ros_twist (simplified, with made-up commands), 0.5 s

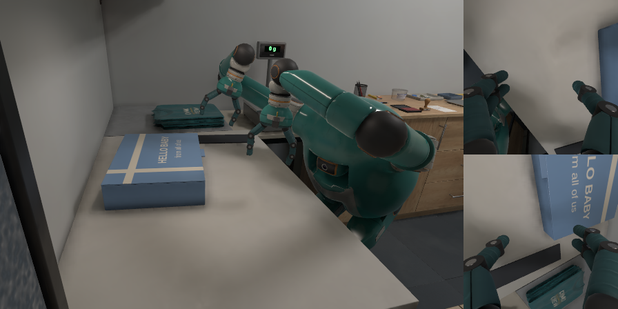R 406 -327 935, 30 -21 -93, 77 -52 37, 98, tips 0 -58 146, 12 57 147, -12 57 146. L 425 -24 901, 8 -2 -100, 65 -76 7, 99, tips 0 59 145, 12 -57 147, -12 -57 147. Base. Camera 995 537 1243, -56 -73 -40, -80 59 4

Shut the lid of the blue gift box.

finished: true
